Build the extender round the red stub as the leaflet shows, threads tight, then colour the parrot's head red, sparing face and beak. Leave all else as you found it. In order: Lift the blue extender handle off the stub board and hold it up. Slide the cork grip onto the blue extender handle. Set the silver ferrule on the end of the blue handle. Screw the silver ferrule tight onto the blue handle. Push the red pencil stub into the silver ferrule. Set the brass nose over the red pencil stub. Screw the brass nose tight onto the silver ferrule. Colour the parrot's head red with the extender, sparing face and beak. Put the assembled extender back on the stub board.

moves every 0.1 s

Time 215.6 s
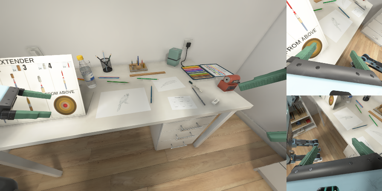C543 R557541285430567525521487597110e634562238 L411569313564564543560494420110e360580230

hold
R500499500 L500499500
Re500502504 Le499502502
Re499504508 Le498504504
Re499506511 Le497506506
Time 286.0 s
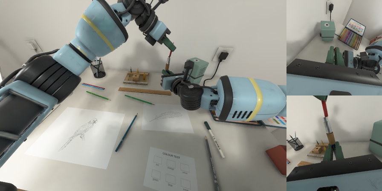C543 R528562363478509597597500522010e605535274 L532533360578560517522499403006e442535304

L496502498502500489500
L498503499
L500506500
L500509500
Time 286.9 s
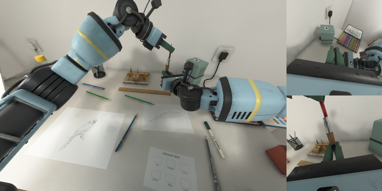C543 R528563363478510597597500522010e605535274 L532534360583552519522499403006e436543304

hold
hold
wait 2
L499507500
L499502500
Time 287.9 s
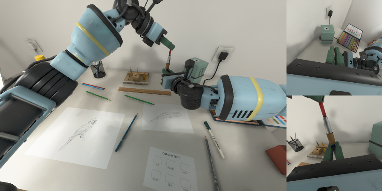C543 R528561364478508597598500522010e605534274 L531532360582555518522499403006e437540304

hold
hold
hold
hold
hold
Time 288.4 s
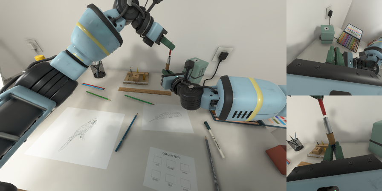C543 R528562363478509597598500522010e605535274 L531532360582555518522499403006e437540304

hold
L501500499497500508500
L503501498495500515500
L505501499495500518500
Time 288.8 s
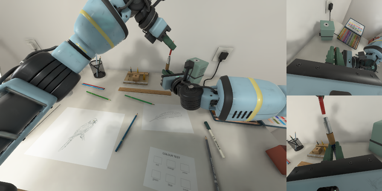C543 R528562363478509597598500522010e605535274 L532532359573566515522497403006e442534303

L503503501496500517500
L500503500497500511500
L499504500499500504500
L500503501
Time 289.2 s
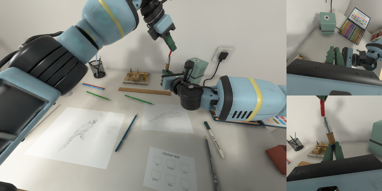C543 R528562363478509597598500522010e605535274 L533534359564576512522497403006e452525301

L502501501
L504500500
L503500501501500499500
L500500501502500493500
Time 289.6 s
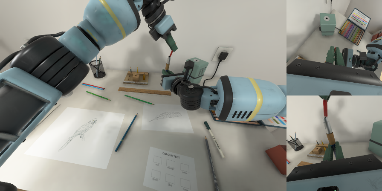C543 R528562363478509597598500522010e605535274 L534534360565575513522497402006e453525301

L497500499503499485500
L494500499504499482500
L494500498504500483500
L496501498502501490500
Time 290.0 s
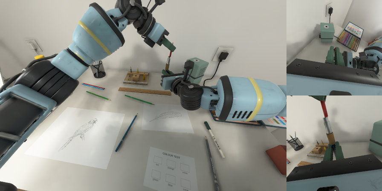C543 R528562363478509597597500522010e605534274 L532533359581556517523498403006e438539304

L498503499500501497500
L500505500
L500508500
L499510500
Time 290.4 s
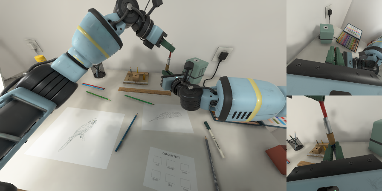C543 R528563363478509597597500522010e605535274 L532534359582554517522497402006e436541304

L499512500
hold
hold
hold
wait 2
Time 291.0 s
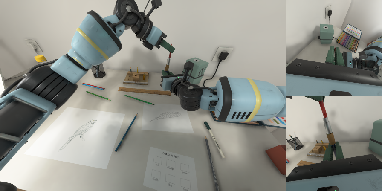C543 R528563363478509597597500522010e605535274 L532534359583553517522497402006e436542304

hold
L500511501
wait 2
L500506501
L500501501
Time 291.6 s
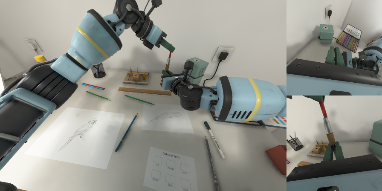C543 R528562363478509597598500522010e605535274 L532533359583553517522497402006e436542304

L500497501
L500496501
L499497501
hold
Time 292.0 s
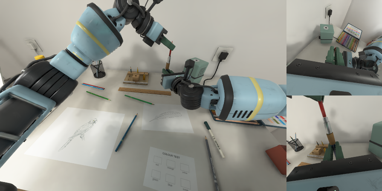C543 R528561364478508597598500522010e605534274 L531532359582555517522497402006e437539304

hold
hold
hold
hold
hold
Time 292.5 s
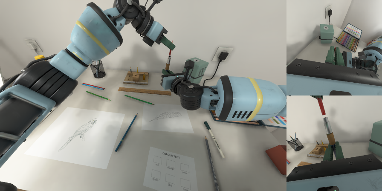C543 R528562363478509597598500522010e605535274 L531532359582555517522497402006e437539304

L502501501499500507500
L503501502498500515500
L504501501497500518500
L502503501497500517500
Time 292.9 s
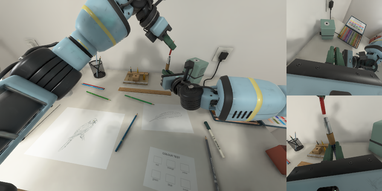C543 R528562363478509597598500522010e605535274 L533532360571569514522498402006e446530302

L500503501498500511500
L500503500
L501503500
L502501501
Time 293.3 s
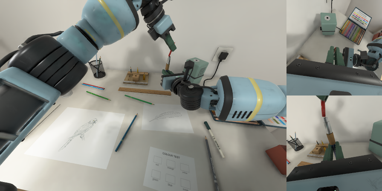C543 R528562363478509597598500522010e605535274 L533534360564576513522498402006e452525301

L504500501
L503499501500500499500
L500500500502499492500
L497500499504499485500
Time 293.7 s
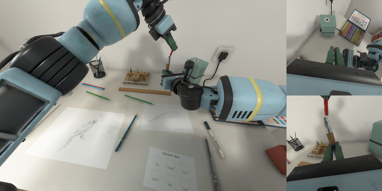C543 R528562363478509597598500522010e605535274 L534533360567573514522499403006e450527302

L493501499504500482500
L494499498503501483500
L497501498502501490500
L498503499
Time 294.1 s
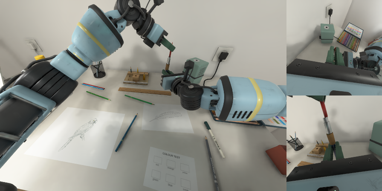C543 R528562363478509597597500522010e605535274 L532533360582555518522499402006e437540304

L500505499500500500500
L500507500
L500510500
L500512500
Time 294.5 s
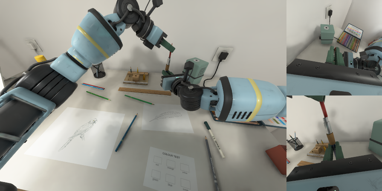C543 R528563363478509597597500522010e605535274 L532534360582554518522499402006e436541304

hold
hold
hold
hold
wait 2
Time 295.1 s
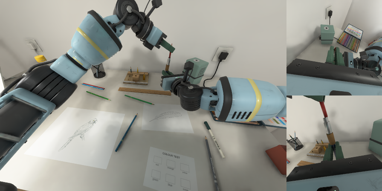C543 R528563363478509597597500522010e605535274 L532534360583553519522500402006e435542304

hold
L500506500
L500501500
L500497500
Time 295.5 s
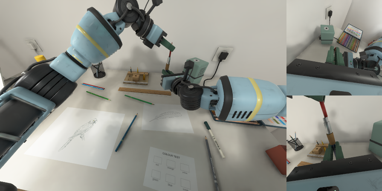C543 R528562363478508597597500522010e605535274 L532533360582554518522499402006e436541304

L500495500
L500497500
hold
hold
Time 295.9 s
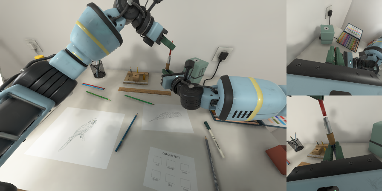C543 R528561364478508597598500522010e605534274 L532532360582555518522499402006e437539304

hold
hold
hold
hold
L502500499498500507500
